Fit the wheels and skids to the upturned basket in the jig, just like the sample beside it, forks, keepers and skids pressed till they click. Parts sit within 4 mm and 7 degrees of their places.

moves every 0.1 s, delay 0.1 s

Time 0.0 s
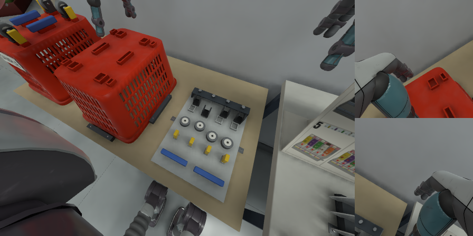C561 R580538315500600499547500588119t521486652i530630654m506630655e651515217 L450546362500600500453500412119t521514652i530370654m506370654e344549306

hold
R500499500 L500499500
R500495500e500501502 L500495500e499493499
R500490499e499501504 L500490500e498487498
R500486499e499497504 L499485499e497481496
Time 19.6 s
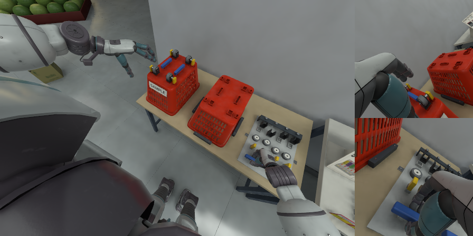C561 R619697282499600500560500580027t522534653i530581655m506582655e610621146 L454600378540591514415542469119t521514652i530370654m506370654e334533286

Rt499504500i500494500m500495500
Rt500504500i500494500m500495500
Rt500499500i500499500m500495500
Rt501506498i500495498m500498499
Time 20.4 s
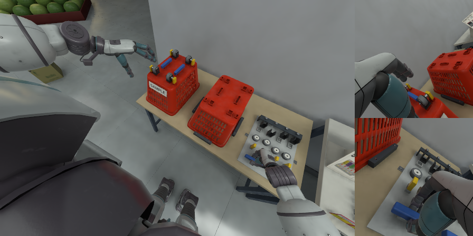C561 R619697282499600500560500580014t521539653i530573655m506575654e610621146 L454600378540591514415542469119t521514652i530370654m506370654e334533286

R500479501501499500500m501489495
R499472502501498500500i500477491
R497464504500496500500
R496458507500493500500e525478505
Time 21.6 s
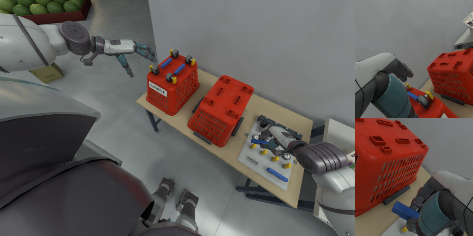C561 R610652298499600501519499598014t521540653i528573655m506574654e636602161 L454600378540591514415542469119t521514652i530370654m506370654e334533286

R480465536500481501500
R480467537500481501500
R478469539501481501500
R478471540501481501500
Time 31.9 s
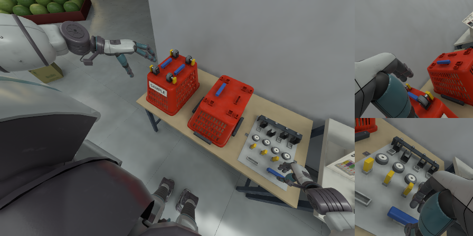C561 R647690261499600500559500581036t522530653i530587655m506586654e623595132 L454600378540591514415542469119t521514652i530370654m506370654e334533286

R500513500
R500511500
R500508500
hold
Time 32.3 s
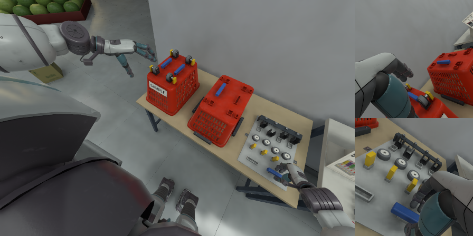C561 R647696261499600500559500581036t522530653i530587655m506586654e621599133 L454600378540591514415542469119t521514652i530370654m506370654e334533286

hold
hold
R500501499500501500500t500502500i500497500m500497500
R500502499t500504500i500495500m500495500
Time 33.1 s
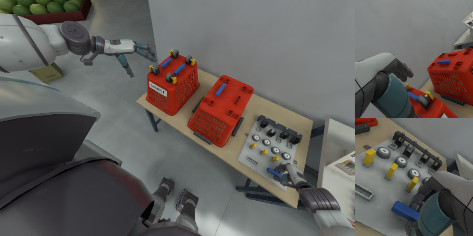C561 R647697261499600501560500580025t521534653i530580655m506579655e620600133 L454600378540591514415542469119t521514652i530370654m506370654e334533286

Rt500503500i500495500m500495500
Rt500503500i500495500m500495500
Rt500503501i500495500m500499500
Rt501504499i500496499m500498499
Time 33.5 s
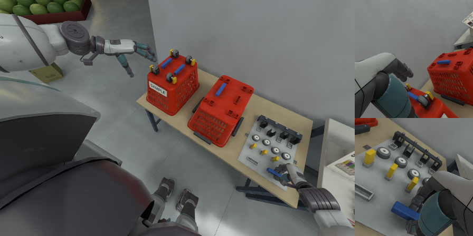C561 R647697261500600501560500580017t521537653i530574655m506575655e620600133 L454600378540591514415542469119t521514652i530370654m506370654e334533286

Rt502517495i500489496m500494497
R500495499t503529489i499482492m501489495
R500487500t503532488i499479491m501488495e508488499
R499478501i499478491m501487495e512482499
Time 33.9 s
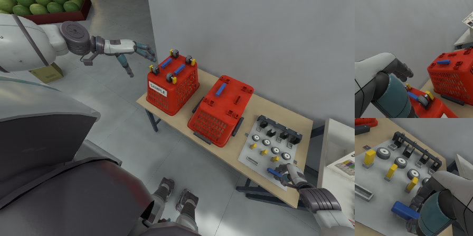C561 R647696261499600501560500580014t521539653i529573654m506574654e620600132 L454600378540591514415542469119t521514652i530370654m506370654e334533286

R498472503500498500500t504531488e514478499
R495466507500495501500
R493459513500492501500
R489457519500488500500
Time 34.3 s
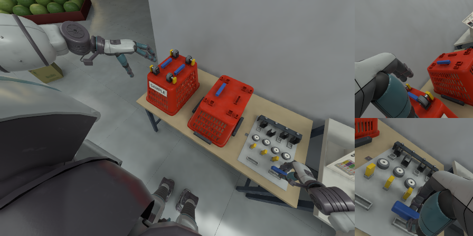C561 R646683263499600501556500583014t521539653i529573654m506574655e626591132 L454600378540591514415542469119t521514652i530370654m506370654e334533287

R486457524500485500500
R483458528500482501500
R482460530500481501500
R482462532500481501500e518486522
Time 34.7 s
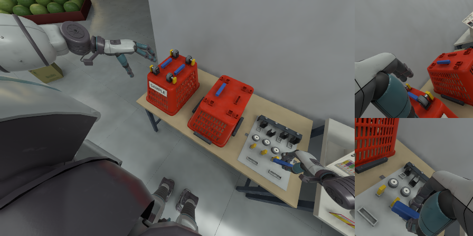C561 R640665273499600501536500593013t522539653i529573654m506574655e638575139 L454600378540591514415542469119t521514652i530370654m506370654e334533287

R481464533500482501500e505515517
R479466534501481501500e497535517
R479467535501481501500e493548523
R479469536501481501500e489557531
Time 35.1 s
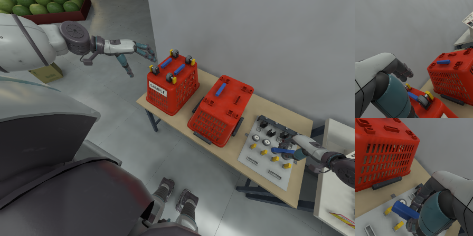C561 R631650287499600501510499600013t522539653i529573654m506574655e642577147 L454600378540591514415542469119t521514652i530370654m506370654e334533286

R478471538500481501500e488560540
R477471539500481501500e495544548
R477474538500482501500e503526551
R478474539501482501500e506517553
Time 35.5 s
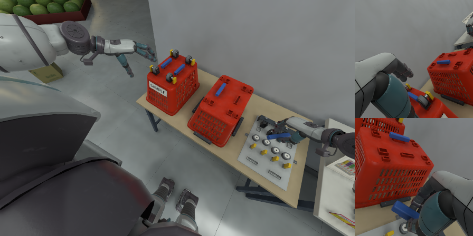C561 R622638303498600501482499598013t522539653i529573654m506574655e638599163 L454600378540591514415542469119t521514652i530370654m506370654e334533287

R476476539501482501500
R476477540500482501500
R476478541500482500500
R475480542501481501500
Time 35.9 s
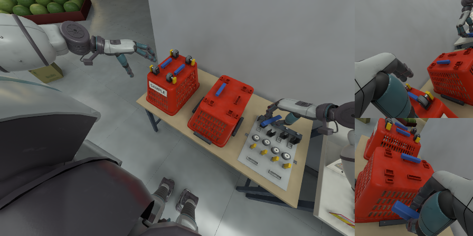C561 R612628319497600501457498590013t522539653i529573654m506573655e640606186 L454600378540591514415542469119t521514652i530370654m506370654e334533287

R474482543501481501500
R474485543500481501500
R473488543500482500500
R474493543501484500500
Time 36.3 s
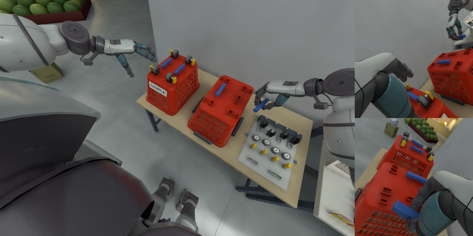C561 R601621337496600500433498575013t522539653i529573654m506573655e639608213 L454600378540591514415542469119t521514652i530370654m506370654e334533286

R474499542501485500500t502531488
R478507537501489500500
R481514530500493500500
R488520520500497500500
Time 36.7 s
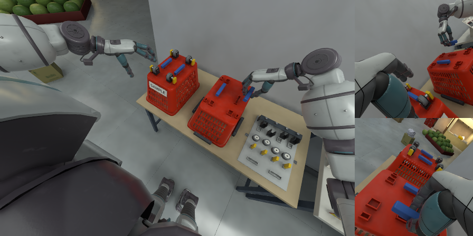C561 R591622354497600500420497560013t521539653i529573654m506574655e633608236 L454600378540591514415542468119t521514652i530370654m506370654e334533286

R493521512501498500500
R497519505
R499515501
R499509500
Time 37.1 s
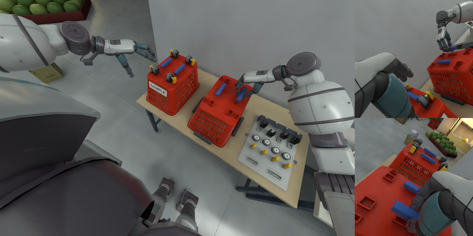C561 R588630358496600500419497558013t521539653i529573654m506574655e629611242 L454600378540591514415542469119t521514652i530370654m506370654e334533286

hold
R500500500
hold
hold
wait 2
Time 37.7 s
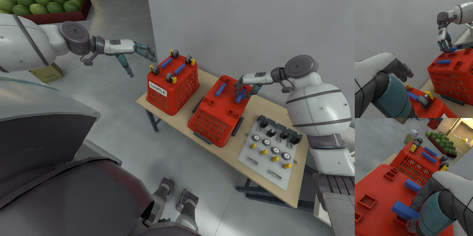C561 R588632358496600501419497558013t521539653i529573654m506574655e628612241 L454600378540591514415542469119t521514652i530370654m506370654e334533286

R501500500
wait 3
R500502500500500499500
R499505500500500498500
R499507500501500498500
R499507500501500498500
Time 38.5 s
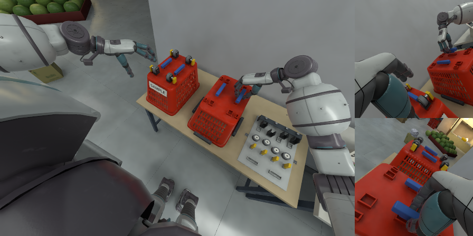C561 R588633358498600501419498558013t521539653i529573654m506574655e628612241 L454600378540591514415542469119t521514652i530370654m506370654e334533286

R500506500
R500505500
R500507500
R500508500
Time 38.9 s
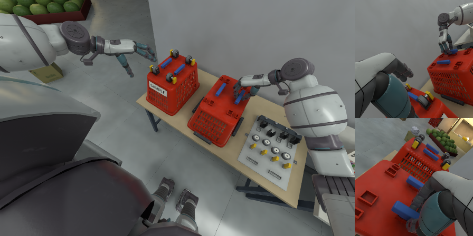C561 R588636359499600501419499558013t521539653i529573654m506574655e628613240 L454600378540591514415542469119t521514652i530370654m506370654e334533286

R500509500
R500509500
R501509500
R501513500
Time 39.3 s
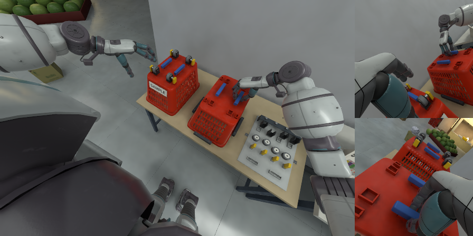C561 R588638359499600502419499558013t521539653i529573654m506574655e627614240 L454600378540591514415542469119t521514652i530370654m506370654e334533287

R501513500
Rt504531488
R501508500
R501503500
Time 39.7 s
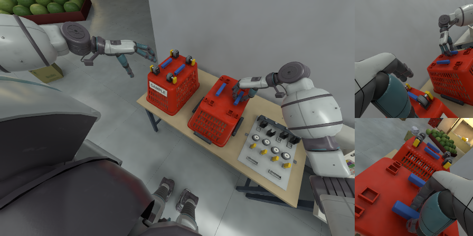C561 R589639359499600502419498558013t521539652i529573654m506574655e627614240 L454601378540591514415542469119t521514652i530370654m506370654e335533287

R501500500
R501497500
hold
hold
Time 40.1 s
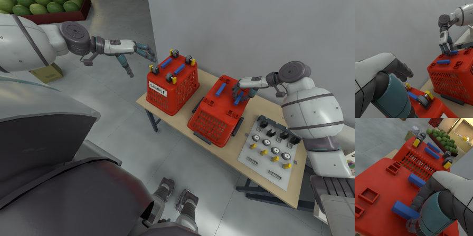C561 R588638358499600501419499558013t521539653i529573654m506574655e627613239 L454600378540591514415542468119t521514652i530370654m506370654e334533286

hold
hold
R500500500t502524492i500483494m500491496
R500503500t501508498i500494498m500497499
Rt500499500i500501500m500501500
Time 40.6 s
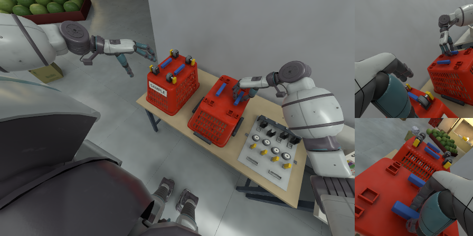C561 R588638359499600501419499558014t521539653i529573655m506574655e627614239 L454600378540591514415542469119t521514652i530370654m506370654e334533286

hold
R500502500i500501500m500501500
R500500500t500500499i500501500m500501500
Rt500498500i500503500m500503500
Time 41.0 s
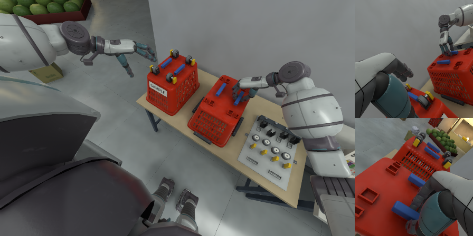C561 R588639359499600502419499558018t521537653i529575655m506575655e627614240 L454600378540591514415542469119t521514652i530370654m506370654e334533286

Rt500494500i500508499m500508499
Rt500491501i500510500m500510500
Rt500494500m500507500
Rt500499500i501503500
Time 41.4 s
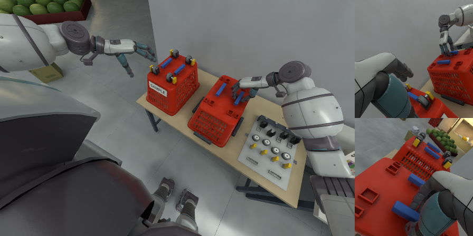C561 R588638359499600501419499558031t521531653i529583654m506583655e627614240 L454600378540591514415542469119t521514652i530370654m506370654e334533286

hold
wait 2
R500501500
hold
hold
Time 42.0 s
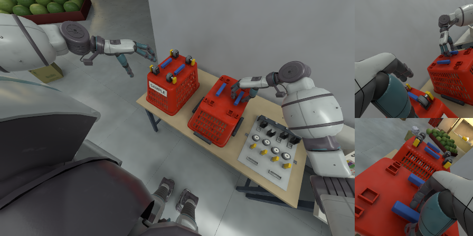C561 R588639359499600501419499558035t521530653i530586654m506586655e627614240 L454600378540591514415542469119t521514652i530370654m506370654e334533286

hold
R500493500t500496500i500504500m500504499
R500486499t500493500i500507500m500507499
R502477499t500493500m500506500
R507474498i500504500
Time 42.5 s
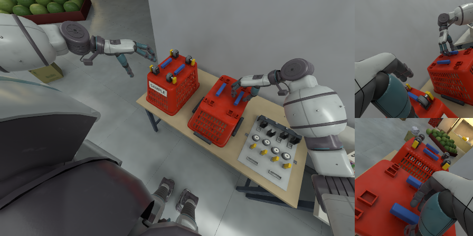C561 R588636359499600502419499558042t521527653i530589654m506590654e628613240 L454600378540591514415542469119t521514652i530370654m506370654e334533286

R521475495
R536482492
R547497489
R552509488499500500500
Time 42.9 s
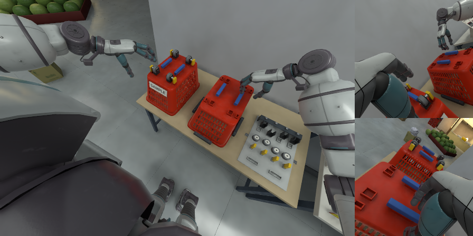C561 R599626356500600502419499558050t521523653i530593654m506593654e632608239 L454600378540591514415542469119t521514652i530370654m506370654e334533286

R552520488
R551524489499500500500
R547529489
R546531489
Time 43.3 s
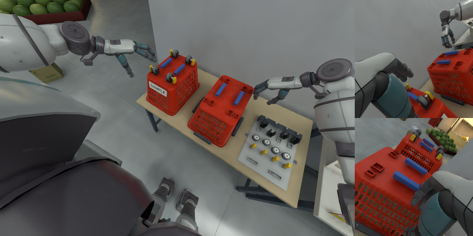C561 R621634351499600500419499558050t521523653i530593654m506593654e636606232 L454600378540591514415542469119t521514652i530370654m506370654e334533286

R544534490499499499500
R542537490
R539540491
R537543492
